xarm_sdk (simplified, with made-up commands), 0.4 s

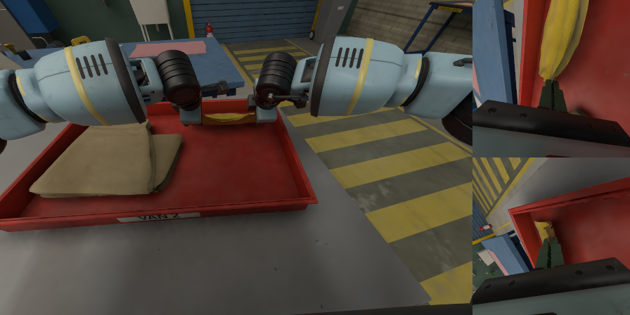R 697 -100 59, 60 1 -80, -80 -3 -60, 3. L 688 91 69, 60 1 -80, -80 -1 -60, 2. Base. Head -3 48. Camera 232 -4 374, 67 -3 -74, -5 -100 0
right.set_servo_cartesian([696.7, -99.7, 59.0, -143.4, -0.2, -88.3])
right.set_gripper_position(25)
left.set_servo_cartesian([688.0, 90.8, 69.1, -142.8, 0.2, -89.5])
left.set_gripper_position(17)
base.move(0.0, 0.0, 0.0)
head.move(-3.0, 48.1)

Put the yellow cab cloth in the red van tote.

right.set_servo_cartesian([678.8, -99.7, 44.8, -142.4, -0.3, -88.3])
right.set_gripper_position(29)
left.set_servo_cartesian([672.0, 91.2, 54.4, -142.3, 0.1, -89.5])
left.set_gripper_position(26)
base.move(0.1, -0.1, 0.0)
